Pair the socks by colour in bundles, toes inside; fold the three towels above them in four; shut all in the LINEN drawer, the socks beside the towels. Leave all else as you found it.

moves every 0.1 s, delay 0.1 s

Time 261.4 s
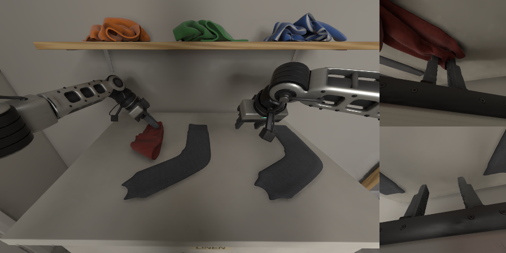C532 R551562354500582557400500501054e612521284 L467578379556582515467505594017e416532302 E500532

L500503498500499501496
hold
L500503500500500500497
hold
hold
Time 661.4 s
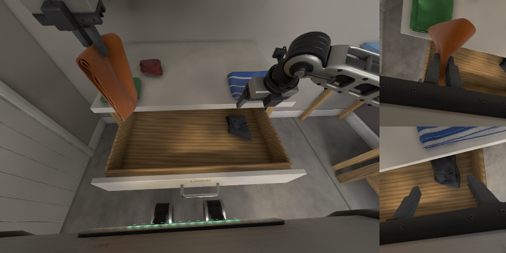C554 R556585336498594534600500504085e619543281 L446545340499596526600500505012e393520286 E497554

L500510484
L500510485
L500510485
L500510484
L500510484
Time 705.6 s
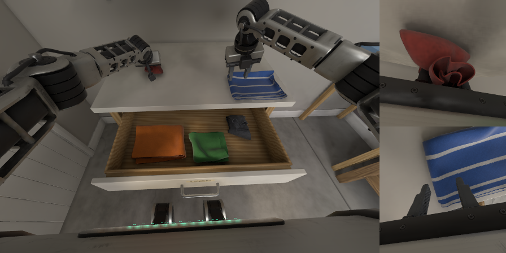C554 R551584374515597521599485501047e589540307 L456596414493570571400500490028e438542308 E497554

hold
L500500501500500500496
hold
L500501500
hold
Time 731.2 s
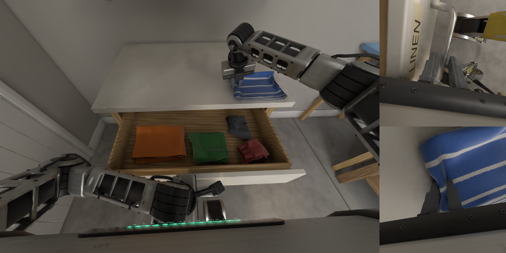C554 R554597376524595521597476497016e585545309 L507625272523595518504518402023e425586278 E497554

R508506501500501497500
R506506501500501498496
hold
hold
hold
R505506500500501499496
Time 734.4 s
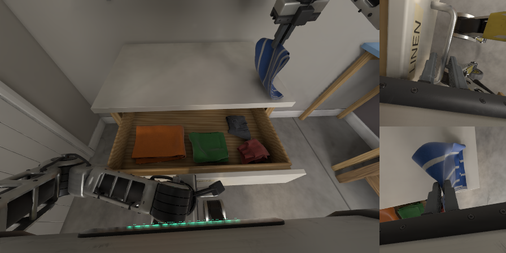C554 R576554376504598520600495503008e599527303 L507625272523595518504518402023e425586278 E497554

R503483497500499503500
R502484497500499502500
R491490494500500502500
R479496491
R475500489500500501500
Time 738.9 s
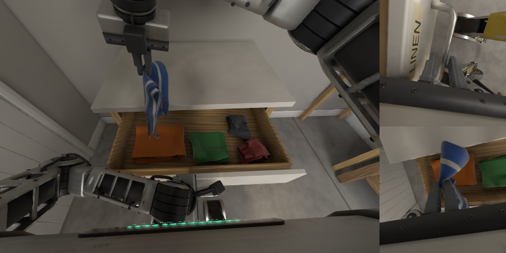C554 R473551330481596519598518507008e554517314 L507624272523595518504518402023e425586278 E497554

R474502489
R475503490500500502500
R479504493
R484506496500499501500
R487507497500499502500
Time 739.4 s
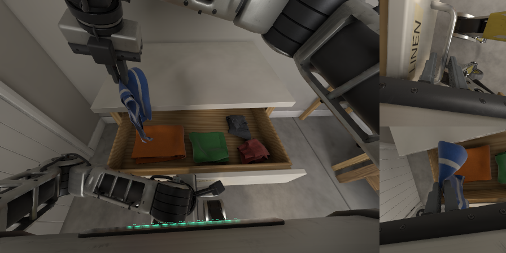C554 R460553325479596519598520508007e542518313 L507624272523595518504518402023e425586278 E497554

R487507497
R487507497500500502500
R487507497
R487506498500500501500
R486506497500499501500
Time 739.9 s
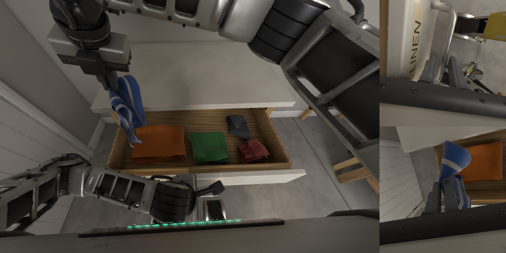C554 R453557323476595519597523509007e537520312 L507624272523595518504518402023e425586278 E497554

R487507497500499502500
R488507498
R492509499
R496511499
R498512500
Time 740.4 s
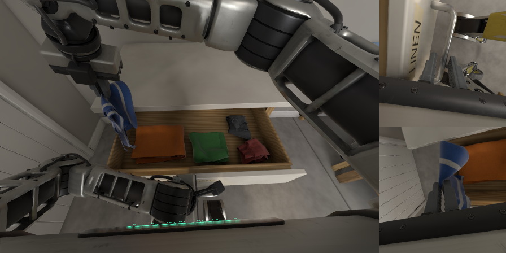C554 R447562322474595518596525509007e532522310 L507624272523595518504518402023e425586278 E497554

R498513499
R498513499
R498512500
R497512500
R498512500
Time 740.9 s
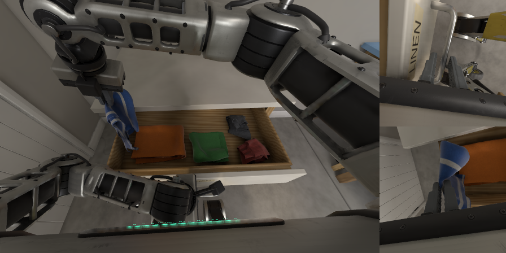C554 R446568322474595518596525509007e531525310 L507624272523595518504518402023e425586278 E497554

R499507500
hold
hold
R500500500
hold
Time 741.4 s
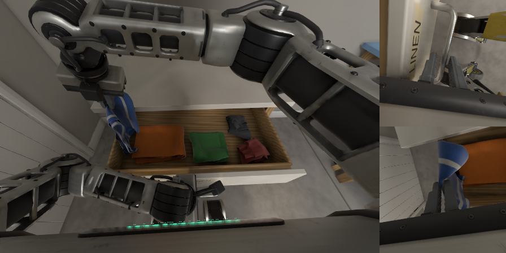C554 R445571322474595518596525509007e531527310 L507624272523595518504518402023e425586278 E497554

hold
hold
hold
hold
hold
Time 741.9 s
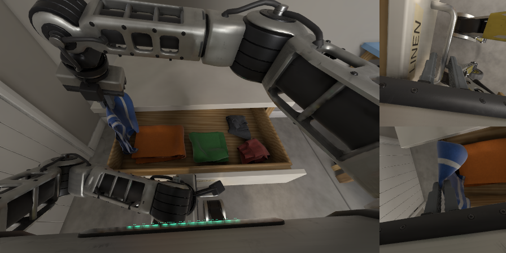C554 R445571322474595518596525509007e531527310 L507624272523595518504518402023e425586278 E497554

hold
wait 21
R502495500
R505491500500500499500
R506489500500499499500
R506489500500499499500
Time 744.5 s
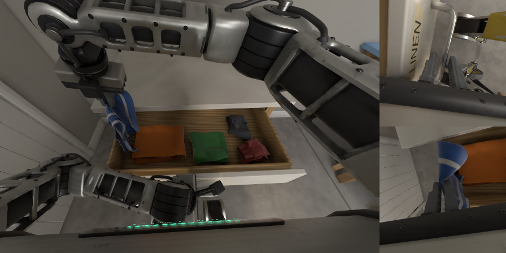C554 R446569322475595518597524510007e532526310 L507624272523595518504518402023e425586278 E497554

R506489500500499499500
R506490499
R506490499500499499500
R506490500501498499500
R507493500501494498500
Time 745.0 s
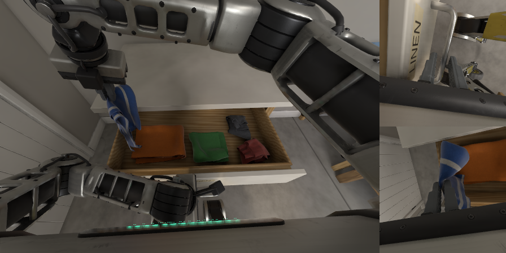C554 R450563322476595518597522512007e534523311 L507624272523595518504518402023e425586278 E497554

R509496500501489497500
R510497500501486496500
R510498500501486496500
R510498500501486497500
R510498500501486497500
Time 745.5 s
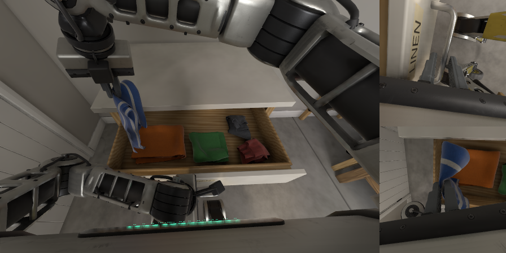C554 R455561322477596515593516534007e538521312 L507624272523595518504518402023e425586278 E497554

R510498499501486496500
R510498499501486496500
R510498500501486497500
R510498500501486497500
R507498500501486498500
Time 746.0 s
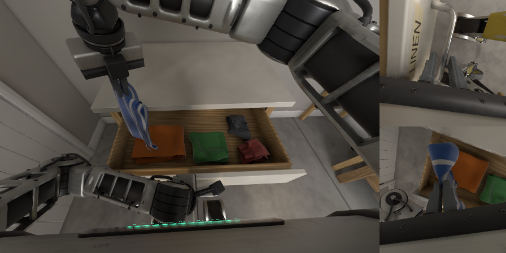C554 R460559321480597511581510558004e542521313 L507624272523595518504518402023e425586278 E497554

R504499500501485499500
R503500500501485499500
R502500499502485499500
R502500499502485500500
R503500500501485500500
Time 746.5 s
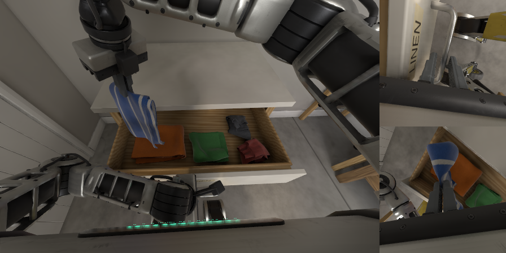C554 R462559321479597509561506579004e544521314 L507624272523595518504518402023e425586278 E497554

R503500500501485499500
R503500500501485499500
R503500500501485499500
R503500500501485499500
R502500500501485500500
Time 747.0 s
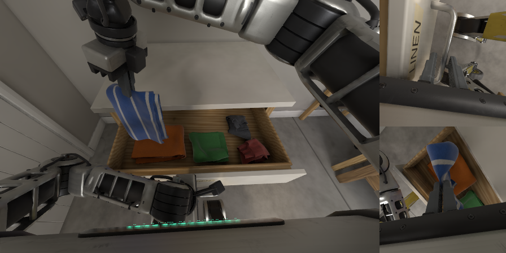C554 R464559321479598504535504593004e546522314 L507624272523595518504518402023e425586278 E497554

R502500500501486500500
R502500500501492500500
hold
R500500499500499500500
hold
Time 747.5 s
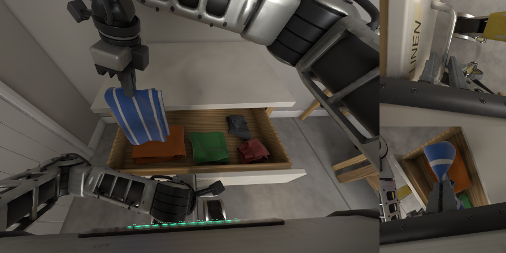C554 R465559321478598502520502598004e547522314 L507624272523595518504518402023e425586278 E497554

hold
hold
R501500500501494500500
R502500500501487499500
R503499500501485499500
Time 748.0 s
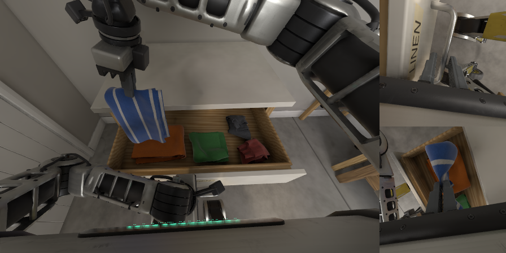C554 R465559321478598501513501599004e547522314 L507624272523595518504518402023e425586278 E497554

R503500500501485500500
R501500500502485500500
R499500500502484500500
R497500500502484501500
R497500500501484501500
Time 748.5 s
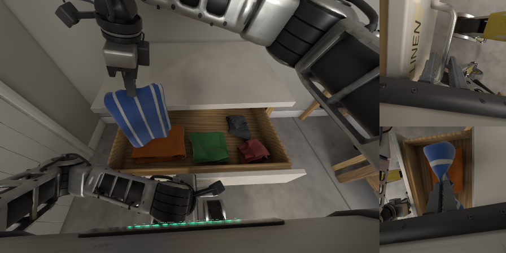C554 R466559321479598498483498598004e547523314 L507624272523595518504518402023e425586278 E497554

R497500500501484501500
R497500500502485501500
R498500501502485502500
R498500501502484502500
R498500501501484501500
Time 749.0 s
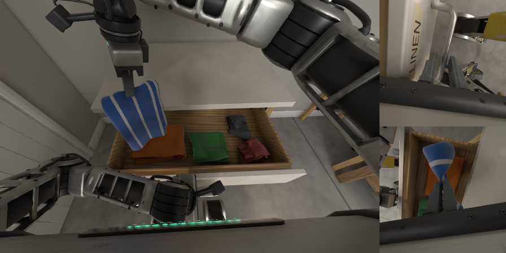C554 R464559321477597494454494589004e546524314 L507624272523595518504518402023e425586278 E497554

R497499500501484501500
R497500500502485501500
R498500500502485501500
R498500500502484501500
R497500500502484501500
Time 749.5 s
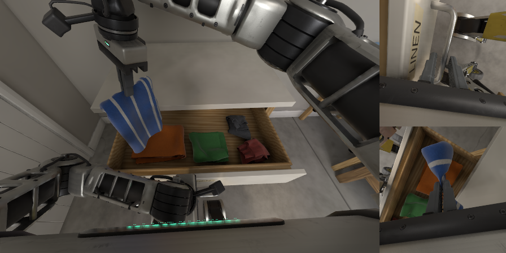C554 R463559321478597490430491571004e544525314 L507624272523595518504518402023e425586278 E497554

R497500500501484501500
R498500500501484501500
R498500500502485501500
R497500501502485502500
R493502501501485503500
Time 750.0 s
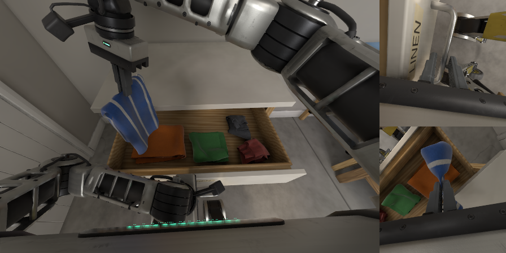C554 R461559321479597487412487546004e541525313 L507624272523595518504518402023e425586278 E497554

R489505500501486503500
R486506500501487504500
R486506501501487504500
R487505501501487504500
R487505501501487504500
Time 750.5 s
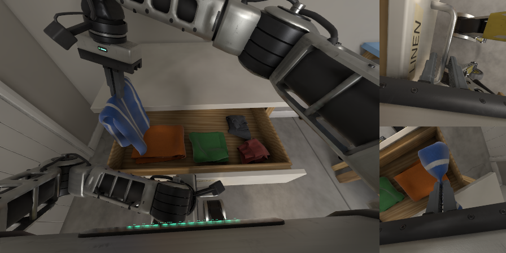C554 R455562322476596483404480521004e536527312 L507624272523595518504518402023e425586278 E497554

R487505501501487504500
R487505500501488503500
R492503500500493502500
hold
hold
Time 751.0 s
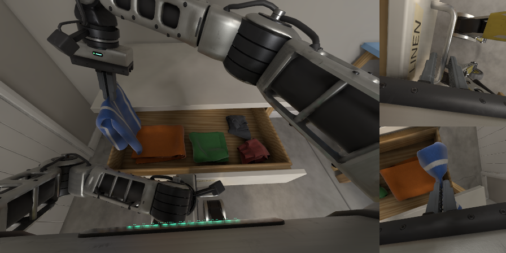C554 R449564322475594479403475502004e529528310 L507624272523595518504518402023e425586278 E497554

R500500500
hold
hold
hold
hold
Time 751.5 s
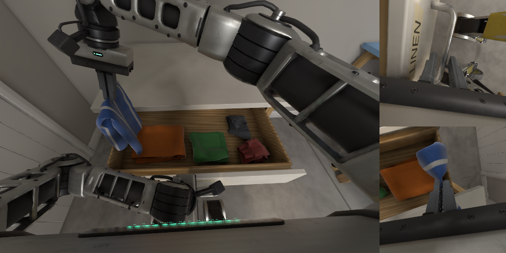C554 R449564322475594479403475502004e529528310 L507624272523595518504518402023e425586278 E497554

hold
hold
hold
hold
hold
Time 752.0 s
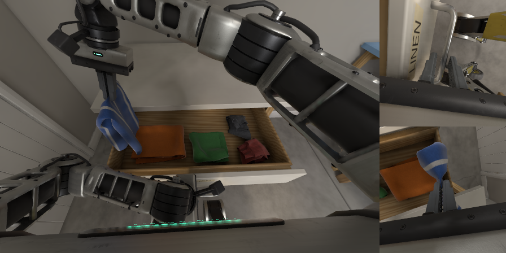C554 R449564322475594479403475502004e529528310 L507624272523595518504518402023e425586278 E497554

hold
hold
hold
hold
hold
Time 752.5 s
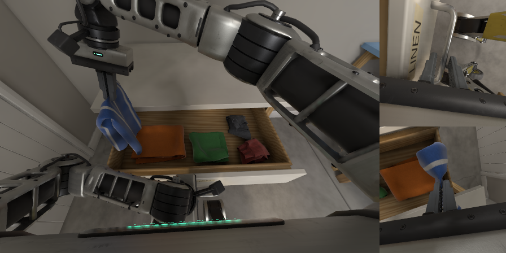C554 R449564322475594479403475502004e529528310 L507624272523595518504518402023e425586278 E497554

hold
hold
hold
hold
hold
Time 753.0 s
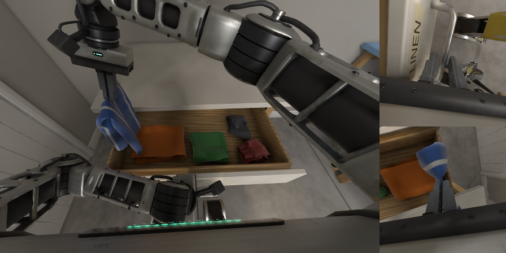C554 R449564322475594479403475502004e529528310 L507624272523595518504518402023e425586278 E497554

hold
hold
hold
hold
hold
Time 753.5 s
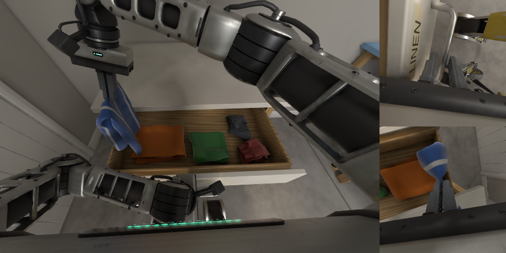C554 R449564322475594479403475502004e529528310 L507624272523595518504518402023e425586278 E497554

hold
hold
hold
hold
hold
hold
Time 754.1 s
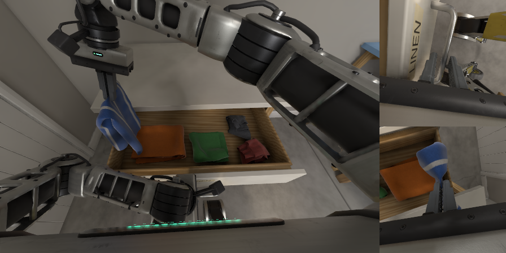C554 R449564322475594479403475502004e529528310 L507624272523595518504518402023e425586278 E497554

hold
hold
R497503500
R494505500
R492506499500499500500
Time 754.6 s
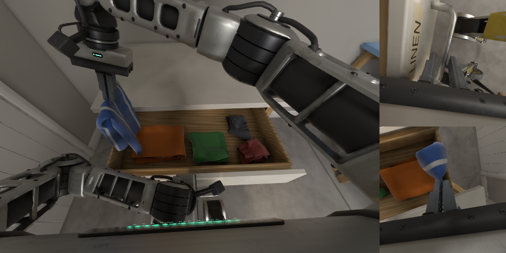C554 R448565322475594479403475502004e529528309 L507624272523595518504518402023e425586278 E497554

R493506500
R493507500
R493506500501500500500
R498506500
R503506500500500501500
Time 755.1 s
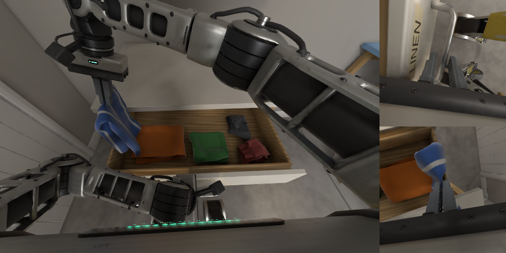C554 R445568322475595479403475501004e525529307 L507624272523595518504518402023e425586278 E497554

R506506500
R506506500
R506506500
R506506500500500501500
R506505501
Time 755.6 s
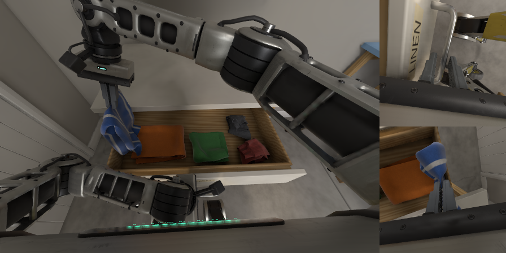C554 R448572322474594479403474501004e528532309 L507624272523595518504518402023e425586278 E497554

R505506501
R507507501500500501500
R509509500
R510510500500501501500
R509510500500501502500
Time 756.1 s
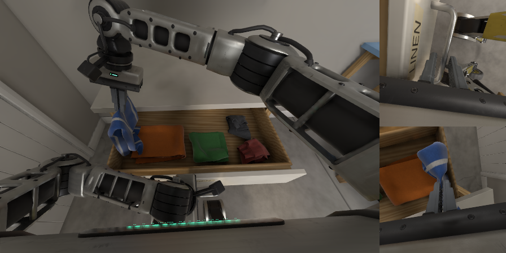C554 R452576322472594479404472501004e534535311 L507624272523595518504518402023e425586278 E497554

R510510501
R510510501499500501500
R509509500
R510510500500500502500
R510510500
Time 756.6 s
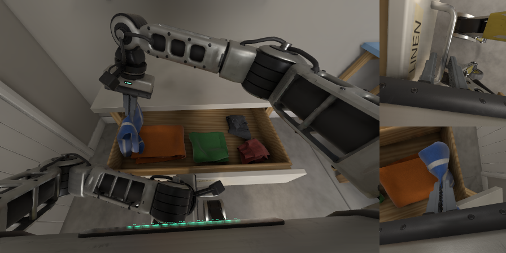C554 R457582322470593479405469502004e541540313 L507624272523595518504518402023e425586278 E497554

R510509501500500501500
R509509500500500501500
R510510500500500502500
R510510501
R510510501499501501500
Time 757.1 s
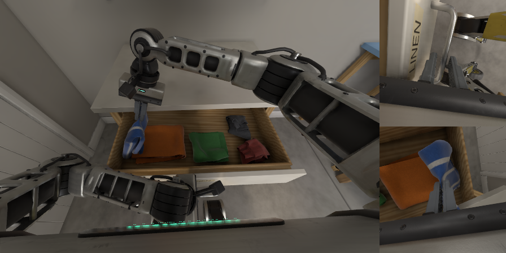C554 R463587323467592479406466502004e549544313 L507624272523595518504518402023e425586278 E497554

R509510500499501502500
R510510500
R510510501500500501500e511509498
R509509500500500501500e510511497
R506505500500500501500e507507498
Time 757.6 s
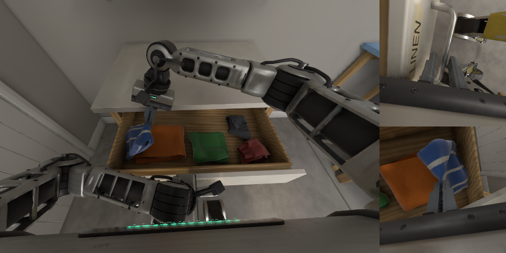C554 R468593323464591479407464504004e555549313 L507624272523595518504518402023e425586278 E497554

Re503500500
hold
hold
hold
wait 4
R503504500500500501500
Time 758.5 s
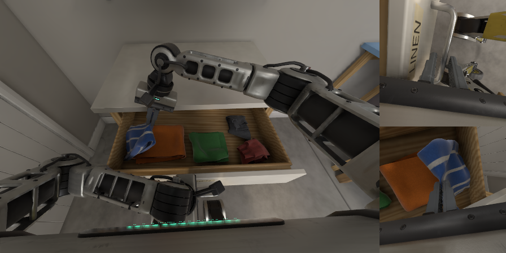C554 R469593323463591479407463504004e557550312 L507624272523595518504518402023e425586278 E497554

R507508500
R510509500500501502500
R509508500500501502500
R509508501500501502500
R508509500500500502500
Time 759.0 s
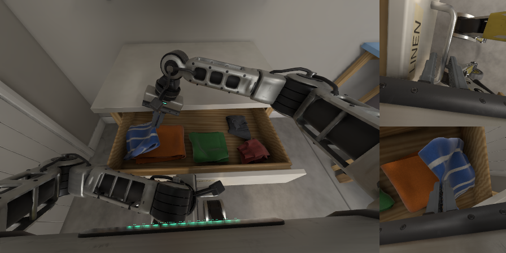C554 R473597323461590480408461504004e562553311 L507624272523595518504518402023e425586278 E497554

R509509500500500502500
R509509501500500502500
R509509501500501502500
R509508500500501502500
R509508500
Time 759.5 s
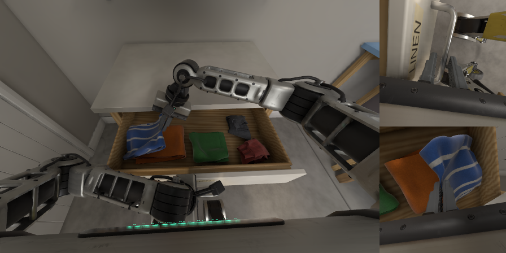C554 R478602323457588480410457505004e568556309 L507624272523595518504518402023e425586278 E497554

R509508501499500502500
R508509500
R509509500500501502500
R509508500500501502500
R510507501500501502500
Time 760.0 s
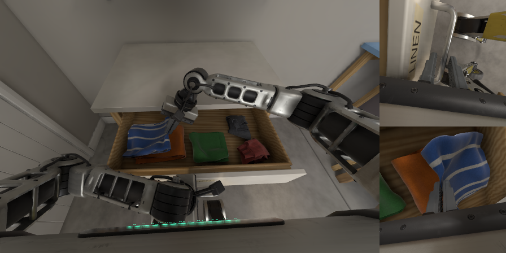C554 R483607323454586480412454506004e574560307 L507624272523595518504518402023e425586278 E497554

R509508501500500502500
R509508501500500502500
R510508500500501502500
R510508500500501502500
R510508501500500503500
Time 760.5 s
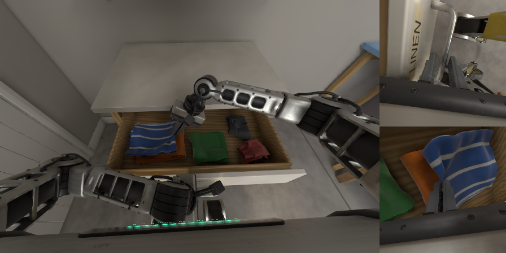C554 R488612324450584480413451507004e580562304 L507624272523595518504518402023e425586278 E497554

R510507501500500503500
R509507500
R508507500500501502500
R506505500
hold
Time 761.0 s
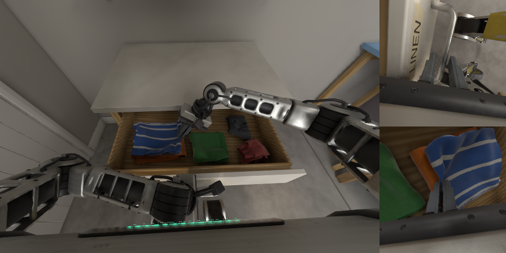C554 R493616324446582481416447508004e585564300 L507624272523595518504518402023e425586278 E497554

hold
hold
hold
R500500500500500500523
hold
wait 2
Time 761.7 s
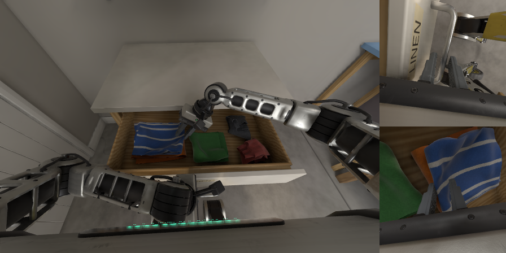C554 R493616324446582481416446508027e586565300 L507624272523595518504518402023e425586278 E497554

hold
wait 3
R504498500
R508496500
R509495501500499500500
R509496501
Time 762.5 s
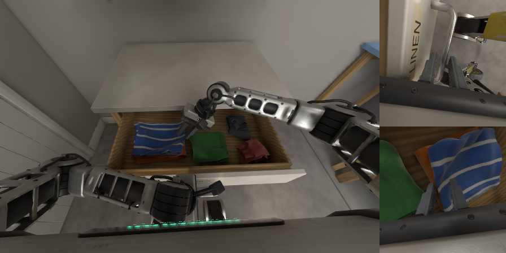C554 R496615324446582481416446508027e588564299 L507624272523595518504518402023e425586278 E497554

R509496500
R509496500
R510496501
R510494500
R510489500501500498500
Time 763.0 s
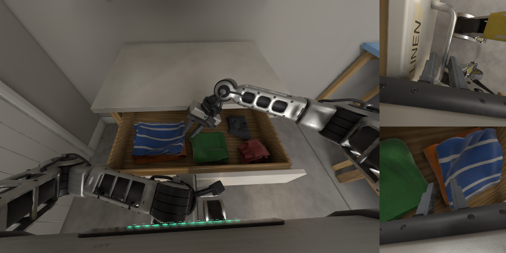C554 R501612324446582480416447507027e592563298 L507624272523595518504518402023e425586278 E497554

R510483500502499496500
R510480500503499496500
R510480500503499497500
R510479500503499497500
R510481500502500496500
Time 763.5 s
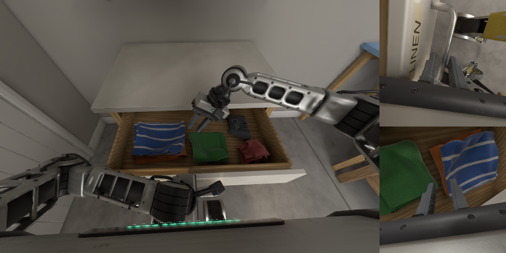C554 R506602324451586484413451504027e596557298 L507624272523595518504518402023e425586278 E497554

R506488500502500498500
hold
hold
hold
L500500500500500500478
hold
